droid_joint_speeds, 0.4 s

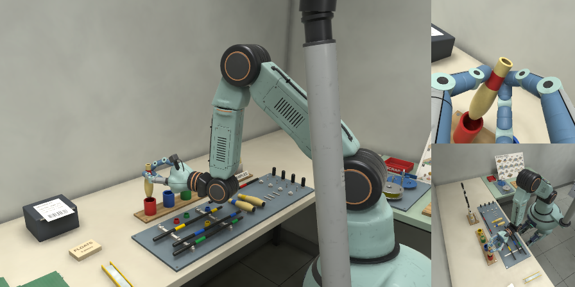R joints -15 35 132 -3 -87 91, 536 166 145, 95 30 -1, 30 -95 -6, 11, tips 0 -24 147, 8 5 144, -4 5 146. Torso joints 161. Base. Camera -342 762 603, 67 -67 -33, -71 -71 1

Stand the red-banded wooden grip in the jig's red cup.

[0.01, 0.19, -0.08, -0.01, -0.03, -0.03, 1.00, 0.000, 0.000, 0.000, 0.000, 0.000, 0.000, 0.000, 0.000, 0.000, 0.000, 0.000, 0.000, 0.000]
